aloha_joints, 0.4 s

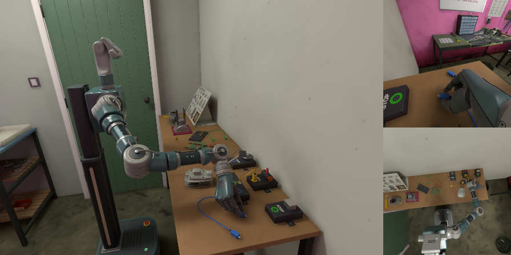R joints 42 58 -44 74 19 -94 145, 552 -581 26, 43 -33 -84, -60 -80 0, 9, tips 11 29 125, 15 62 128, 6 44 66, -10 42 58, -22 41 53. Torso joints 707. Base. Camera 292 -1148 581, 15 93 -35, 98 -18 -5
[0.731, 1.010, -0.767, 1.300, 0.335, -1.635, 2.538, 0.09, 0.011, 0.029, 0.125, 0.015, 0.062, 0.128, 0.006, 0.044, 0.066, -0.010, 0.042, 0.058, -0.022, 0.041, 0.053, 0.707, 0.000, 0.000, 0.000]

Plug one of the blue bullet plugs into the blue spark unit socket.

[0.649, 1.051, -0.762, 1.426, 0.256, -1.623, 2.701, 0.21, 0.015, 0.023, 0.125, 0.015, 0.071, 0.125, 0.006, 0.044, 0.074, -0.010, 0.042, 0.064, -0.021, 0.038, 0.057, 0.707, 0.000, 0.000, 0.000]
